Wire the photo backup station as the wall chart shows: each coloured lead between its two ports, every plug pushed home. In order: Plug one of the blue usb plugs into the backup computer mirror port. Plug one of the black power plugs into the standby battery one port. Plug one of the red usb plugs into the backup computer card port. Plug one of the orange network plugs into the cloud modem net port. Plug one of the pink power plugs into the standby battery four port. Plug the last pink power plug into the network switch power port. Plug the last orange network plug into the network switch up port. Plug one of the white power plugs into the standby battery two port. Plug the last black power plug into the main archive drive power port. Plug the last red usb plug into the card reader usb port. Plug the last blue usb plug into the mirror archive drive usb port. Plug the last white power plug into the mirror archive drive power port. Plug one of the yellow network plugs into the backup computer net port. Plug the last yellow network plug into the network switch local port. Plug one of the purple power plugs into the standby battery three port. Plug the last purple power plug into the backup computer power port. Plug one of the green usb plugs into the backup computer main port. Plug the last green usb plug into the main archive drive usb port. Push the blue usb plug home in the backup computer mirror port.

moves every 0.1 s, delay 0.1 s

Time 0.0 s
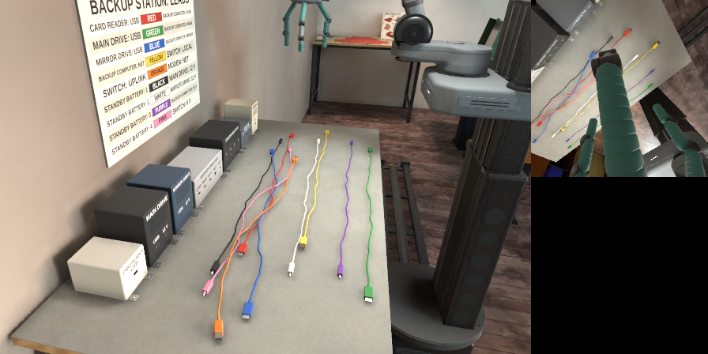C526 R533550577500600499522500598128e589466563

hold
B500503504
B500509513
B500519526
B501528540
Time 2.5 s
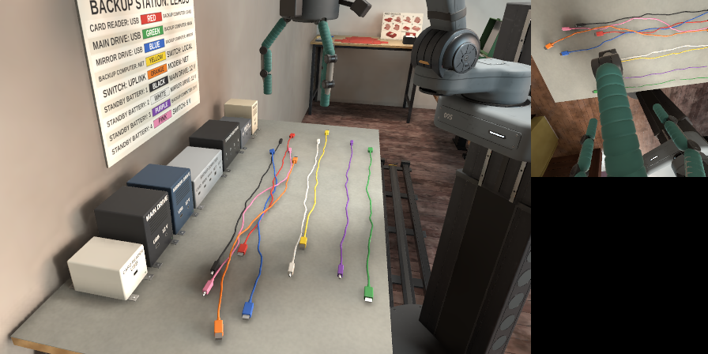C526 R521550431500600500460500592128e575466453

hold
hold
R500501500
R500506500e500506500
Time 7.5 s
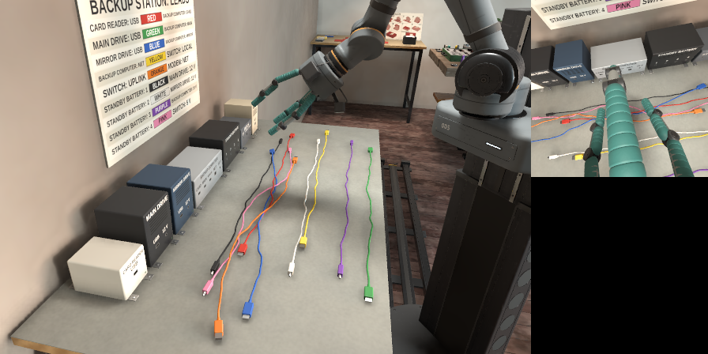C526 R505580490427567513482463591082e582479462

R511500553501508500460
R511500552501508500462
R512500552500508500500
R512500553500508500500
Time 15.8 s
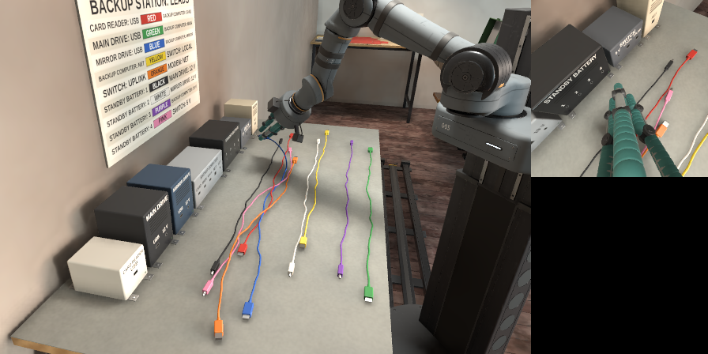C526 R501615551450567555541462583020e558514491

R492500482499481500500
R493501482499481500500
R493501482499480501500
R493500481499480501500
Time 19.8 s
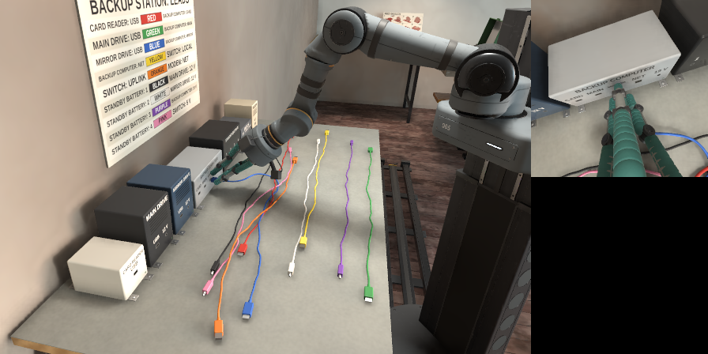C526 R469627496427565520495466594020e546525472

hold
hold
R502499500500500500510
R502499500500500500508
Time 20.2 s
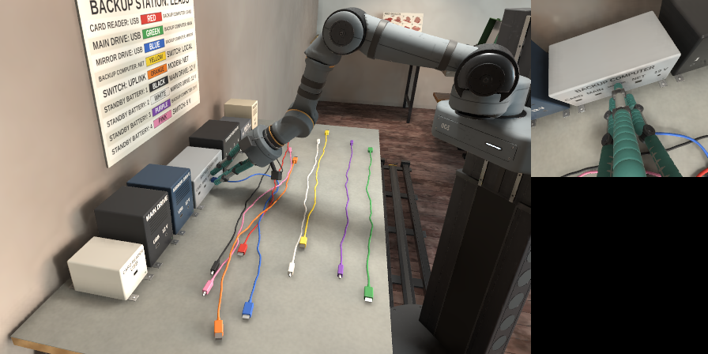C526 R469627496426565519494466594020e546525472

hold
hold
hold
hold
R509490497500500500496
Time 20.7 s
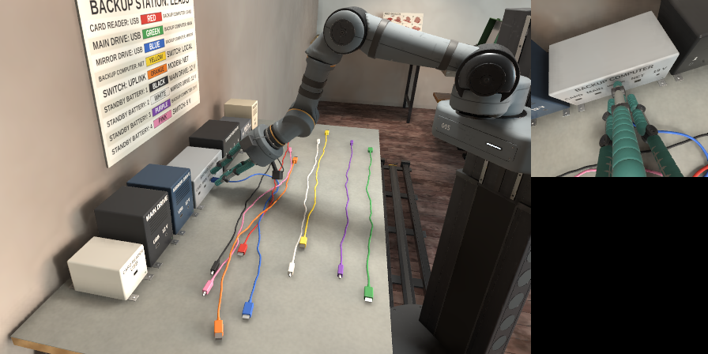C526 R470627496426565519494466594028e546525472

R519480496
R524477500500502500500
R524480508500505500500
R521486522501510499500
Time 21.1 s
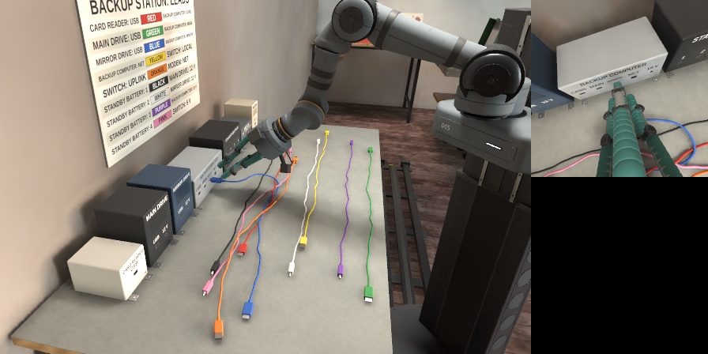C526 R476620496426565520496465594024e551518471

R519492535501514498500
R518496542501517497500
R517497546501519497500
R516498545501519498500
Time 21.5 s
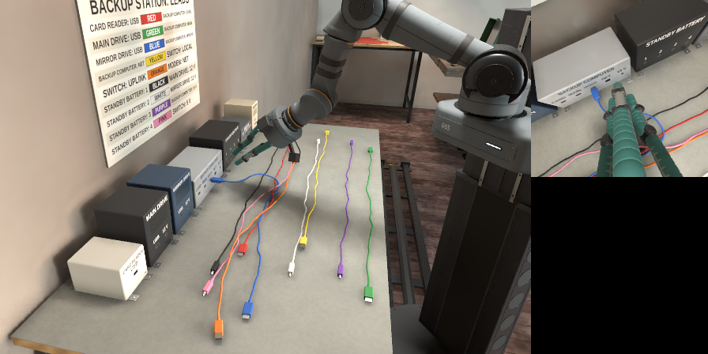C526 R485616509433566534512464593024e555513472

R516499544501519498500
R516500543501519499500
R516500543500520500500
R516501543500520500500
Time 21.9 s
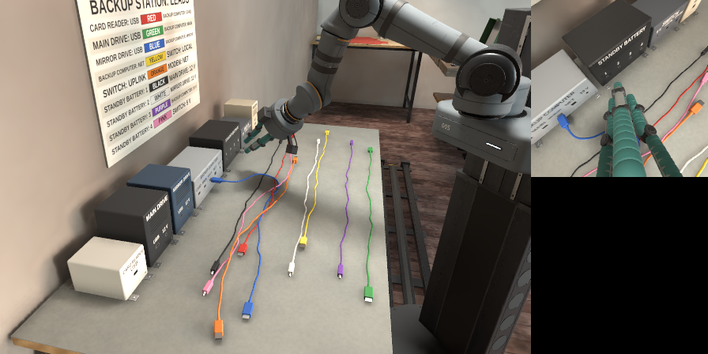C526 R492615528447567551536463586024e554513476

R516500542501519499500
R516500541501519499500
R515500540500519500500
R515500539500519500500
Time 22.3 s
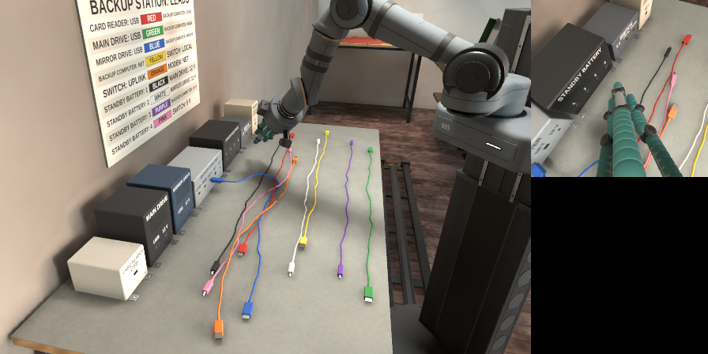C526 R499615546464567565559463572024e550514482

R515500539501519500500
R515501539501519500500
R516502539500519500500
R516505540500519500500
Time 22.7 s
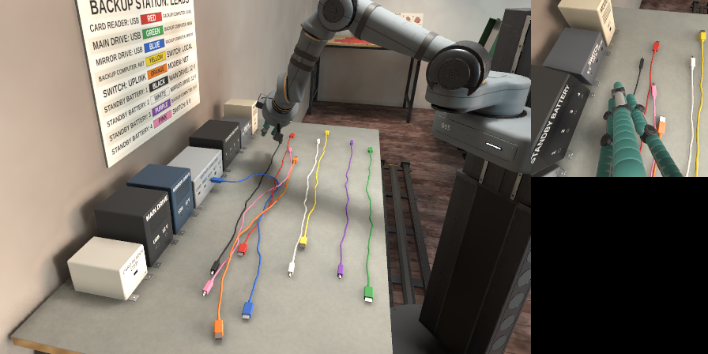C526 R505615563483567572577463552024e544516492

R517509541500519500500
R517513541500518500500
R516515540500517500500
R513513533500514500500
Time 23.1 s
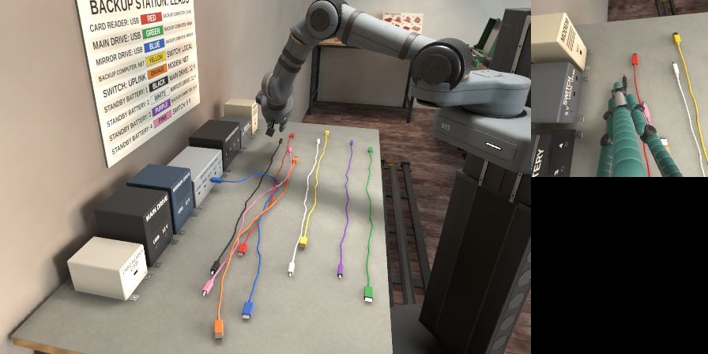C526 R513619581505567574588463528024e539523505

R509510524500510501500
R504505512501505501500
R502501505
hold
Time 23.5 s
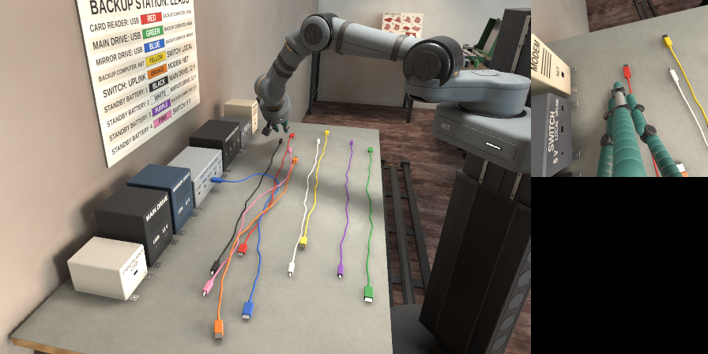C526 R517623592517567572592463514024e538532514

R500500500
hold
hold
R498510499500499500500
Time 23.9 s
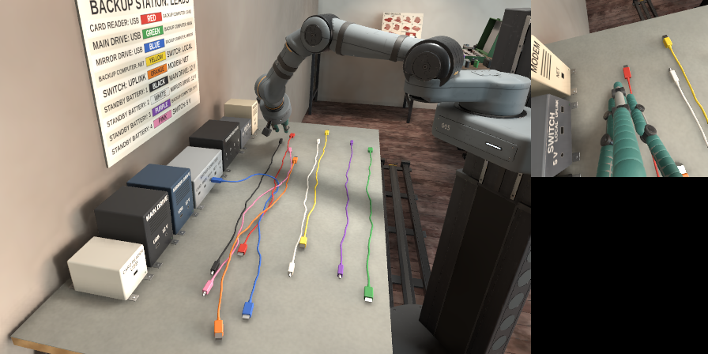C526 R517623592516567573592463514024e538532514

R497520498500497500500
R497523499
R498518499500498501500
R499513500
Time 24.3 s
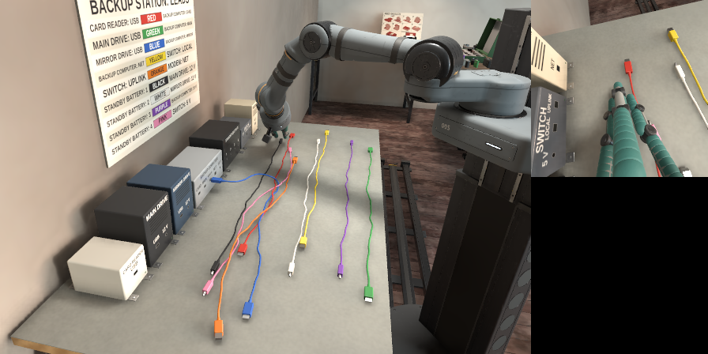C526 R516630591515567573591463516024e537537514

R500509500
R500505500
hold
hold
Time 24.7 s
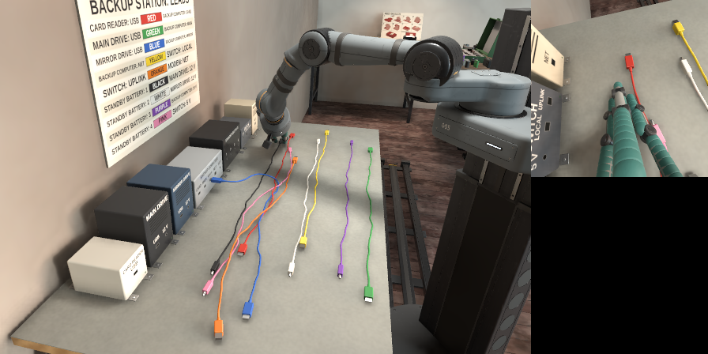C526 R516634591513567573591463517024e537540514

R500503500499500500476
R500504500
hold
R499503500500500500500
hold
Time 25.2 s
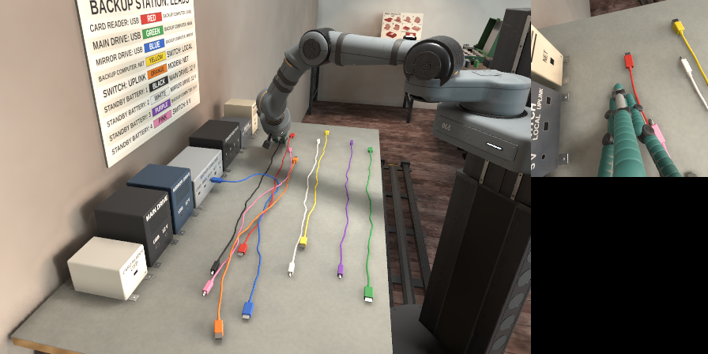C526 R516635591514567573591463517015e537541515

hold
R500488500500499500500
R501475498500498500500e506475493
R502469494500494500500e510468489
